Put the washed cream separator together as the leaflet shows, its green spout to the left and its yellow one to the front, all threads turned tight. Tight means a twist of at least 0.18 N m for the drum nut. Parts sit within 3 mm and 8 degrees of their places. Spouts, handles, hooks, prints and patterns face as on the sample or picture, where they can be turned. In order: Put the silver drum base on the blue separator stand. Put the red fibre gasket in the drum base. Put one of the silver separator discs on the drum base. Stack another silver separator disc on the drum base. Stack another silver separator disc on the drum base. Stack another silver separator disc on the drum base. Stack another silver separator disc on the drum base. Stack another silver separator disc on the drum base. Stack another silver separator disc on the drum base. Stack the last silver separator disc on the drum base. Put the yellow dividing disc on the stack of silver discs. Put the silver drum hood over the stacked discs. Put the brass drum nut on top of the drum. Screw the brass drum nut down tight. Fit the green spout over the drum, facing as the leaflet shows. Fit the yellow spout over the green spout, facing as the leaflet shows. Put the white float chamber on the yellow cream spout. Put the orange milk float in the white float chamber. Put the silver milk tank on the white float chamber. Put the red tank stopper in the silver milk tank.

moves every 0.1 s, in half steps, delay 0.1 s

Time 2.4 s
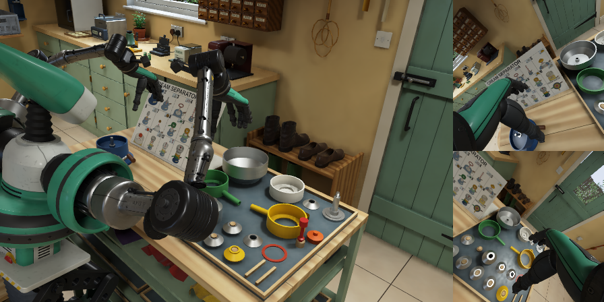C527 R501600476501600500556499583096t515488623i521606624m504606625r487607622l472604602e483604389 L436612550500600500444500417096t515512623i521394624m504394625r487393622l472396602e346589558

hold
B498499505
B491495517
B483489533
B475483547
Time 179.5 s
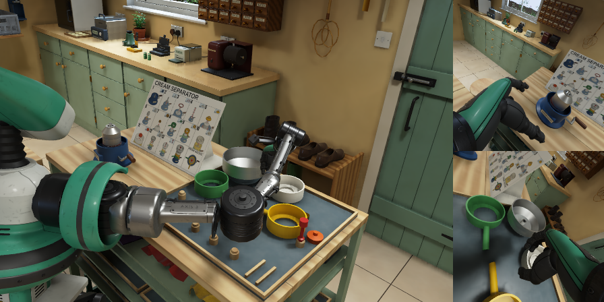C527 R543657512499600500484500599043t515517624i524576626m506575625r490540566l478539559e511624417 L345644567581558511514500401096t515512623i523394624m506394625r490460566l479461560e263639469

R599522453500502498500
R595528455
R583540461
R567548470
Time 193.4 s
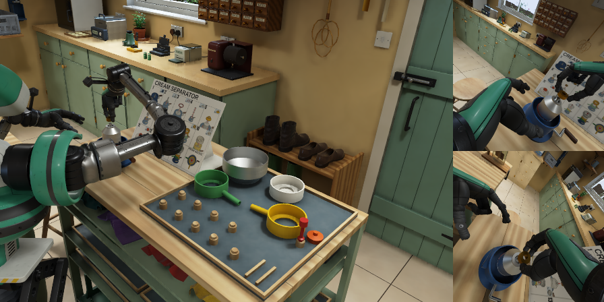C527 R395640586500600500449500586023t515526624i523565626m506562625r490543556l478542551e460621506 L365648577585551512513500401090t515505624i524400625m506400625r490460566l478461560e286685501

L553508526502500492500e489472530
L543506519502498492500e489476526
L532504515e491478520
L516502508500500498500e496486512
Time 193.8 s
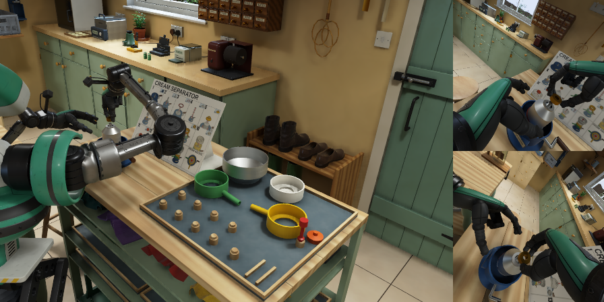C527 R395640586500600500449500586023t514526624i523565625m506562625r490543556l478542551e460621506 L376649583588546513514500401090t515505624i524400625m506400625r490460566l478461560e283678508

Le498496504
L500498498
hold
hold
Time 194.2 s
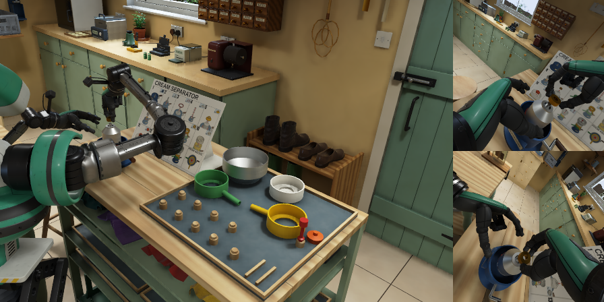C527 R395640586500600500449500586023t514526624i523565625m506562625r490543556l478542551e460621506 L377649583588546512513500401090t515505624i524400625m506401625r490460566l478461560e283677509

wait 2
R498508500500500502500t501514496i499491497m500495498 L516512500e498494504
R496514500500500504500t501516496i499490497m500494498 L530524503e496488510
R498516500t501517496i499489497m500493498 L536526503e498486514
R500512500t502517496 L536522503e502484516
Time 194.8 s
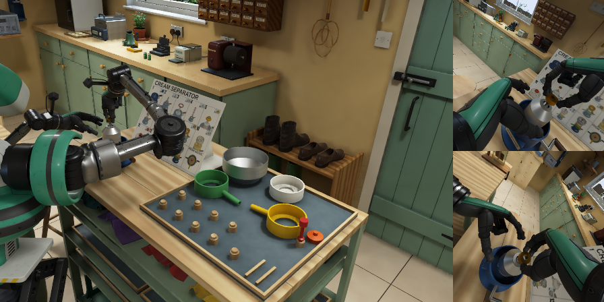C527 R394641586499600500449499586022t514526624i524565625m506562625r490543556l478542551e460621506 L380652583588546512513500401090t515505624i524400625m506400625r490460566l478461560e283676510

R500510500 L536518503e503480518
R498508500t502516496i498490497 L536518505e506480516
L532516505e512488510
L526512503e516498504
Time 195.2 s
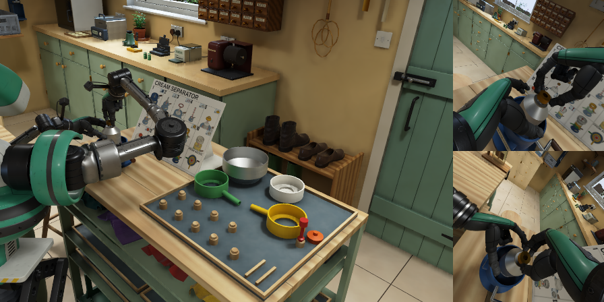C527 R394644586498600500449499586022t514526624i524564625m506561625r490543556l478542551e461622505 L388656584588546512513500401090t515505624i524400625m506400625r490460566l478461560e283672513

Rt503516496m500494498 L514506500e510502500
Rt503517496
Rt503519495i498488496m500493497
Rt503517496i499489497 Lt500496500i500503500m500503500
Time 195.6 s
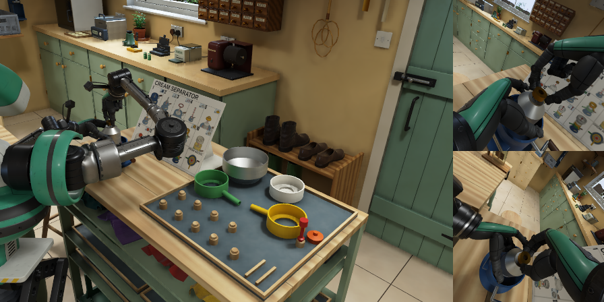C527 R394644586498600500449499586022t514526624i524564625m506561625r490543556l478542551e461622505 L392658584588545512513500401090t515505624i524400625m506401625r490460566l478461560e286672514

Rt503519495i498488496 Lt500494500i500505500m500505500
Rt503522494i498487496m500492497 Lt500494500i500505500m500505500
Rt503523493m500491497 Lt500494500i500505500m500505500
Lt500494500i500505500m500505500
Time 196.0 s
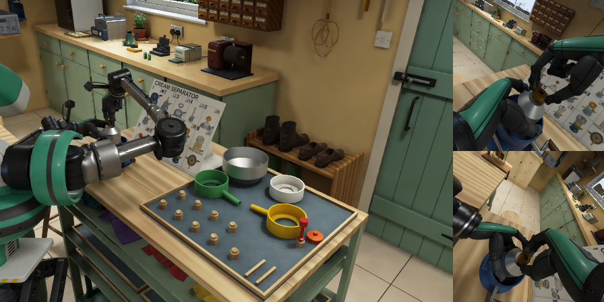C527 R394644586498600500449499586021t514526624i524564625m506561625r490543556l478542551e460622505 L392658584588545512513500401079t515499624i524406625m506406625r490460566l478461560e286672514

Rt504523493 Lt500494500i500505500m500505500
Lt500494500i500505500m500505500
Lt500495500i500505500m501505500
Lt499500500i500505500m501505500
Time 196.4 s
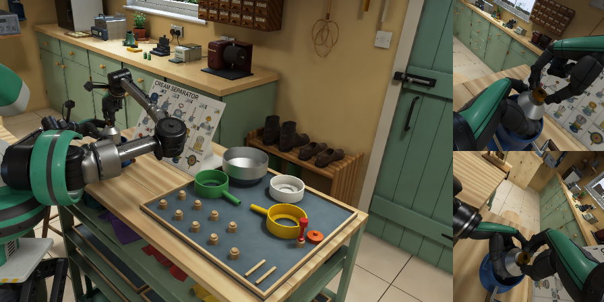C527 R394644586498600500449499586021t514526624i524564625m506561625r490543556l478542551e460622505 L392658584588545512513500401066t515493624i524412625m506412625r490460566l478461560e286672514

Lt500495500i500502500m500502500
Lt501485499i499505500m500505499r500499498l501499498
Lt501476498i499509500m499509499r500500497
Lt501475498i499511500m500511499l501500497
Lt501475497i499513499m500513498r500500497l501500497
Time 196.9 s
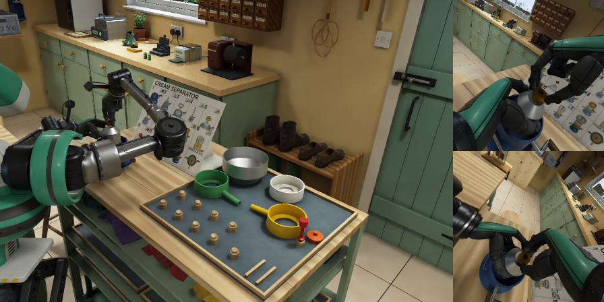C527 R394644586498600500449499586021t514526624i524564625m506560625r490543556l478542551e461622505 L392658584588546512513500401063t515491624i524413625m506412625r490460563l479461558e286672514

Lr500500497
Lr500500497l500500498
L500500500r500499497l500500498
R500502500500508500500
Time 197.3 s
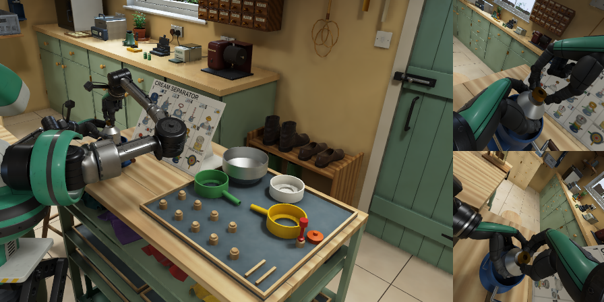C527 R394644586498600500449499586021t514526624i524564625m506560625r490543556l478542551e461622505 L391658584588546512513500401062t515491624i524414625m506413625r490460560l479461555e286672514

R498502498500544498500 L500502500i499512500r500499498l500499498
R496500498498584496500 L500506500
R496500500500604496500 Lr500499498l500499498
R498500502500608498500
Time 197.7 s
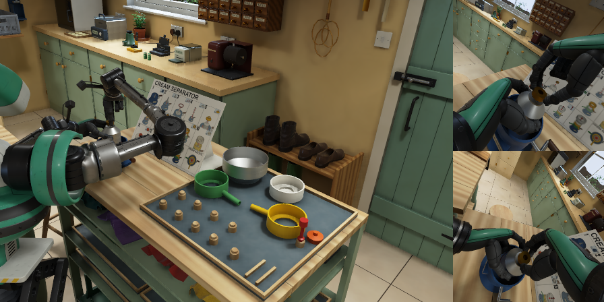C527 R394644585500600499487501599021t514526624i524564625m506561626r490543556l478542551e458620509 L392658584588545512513501401063t516491625i524414625m506413625r490459558l478460552e286672514

R500500502500608500500t505523493i498487495e446478552 L500504502498500500500
R500500504502602500500 Lr500499499l500499499
R500500504502566498500 L500504500
hold
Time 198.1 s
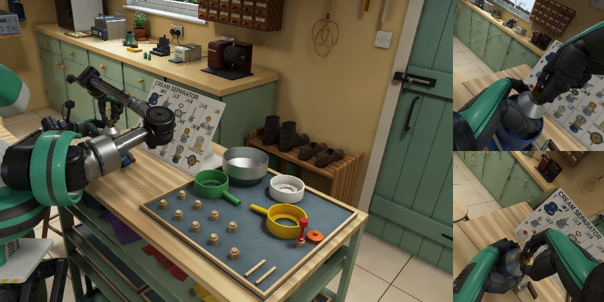C527 R394644586499600500552500586021t514526624i524564625m506560626r490543556l478542551e449617516 L391658585588545512513500401063t517490625i524413625m506413625r490458556l478459551e286672514

hold
hold
Lt497476496i499513499r499499500
hold
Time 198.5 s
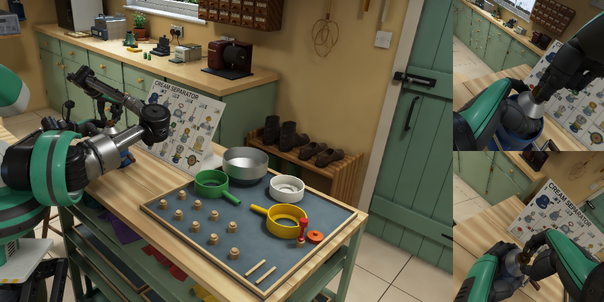C527 R394644586500600500560500580021t514526625i524564625m506560626r490543556l478542551e447617518 L391658585588545512513500401062t518490625i524413625m506413625r490458556l478458551e286672514

hold
R500500502500502500500t503512497i499494498m500496498
Rt500501500i500500501m500499500
Rt500499500i500501500m500501500
R500498502500490500500t500499500i500502500m500502500
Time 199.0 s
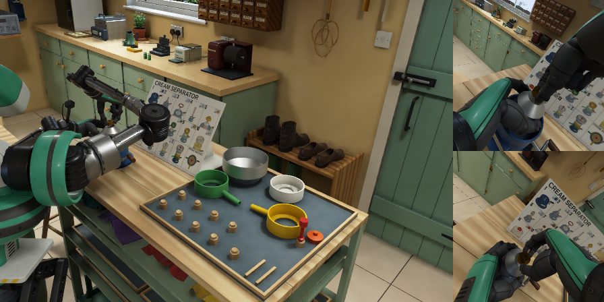C527 R394644585500600500561500579024t514524625i524564625m506561626r490543556l478542551e447617518 L391658584588545512513500401062t517490624i524414625m506413625r489457556l478458551e286672514

R498500502500450500500t500499500i500502500m500503500e533504473
R498500500500408500500t500499500i500503500m500503500
R500500498500386502500t500497500m500504500
R500498498500382502500e550518448
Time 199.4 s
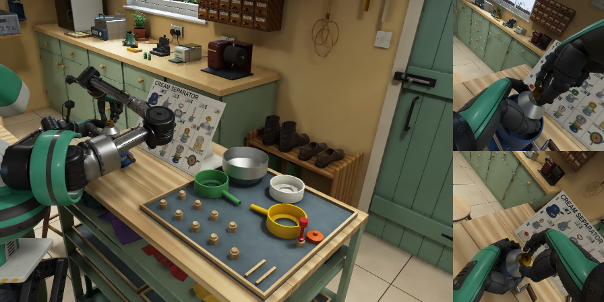C527 R394644586501600499519501598029t514522625i524567625m506564626r490543556l478542551e456619511 L391658584588545512513500401062t515491624i524414625m506413625r489457556l478458551e286672514

R498498498500382502500t501500500r500500501l500500501
R498498498500384502500t501502500i500501500m500504500r500500503l501498503
R500500500500386502500t501503499r500499503l500499503
R502496500502388504500i500501500r500498507l501498505
